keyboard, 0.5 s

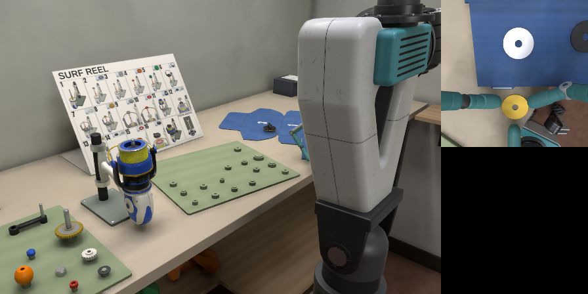R 276 502 1012, 0 100 -1, 72 0 -70, 34, tips 0 -24 168, 20 12 167, -21 12 167. Camera 486, 0 39 92, 100 -1 0

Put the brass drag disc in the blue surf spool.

> f5 w1 i1
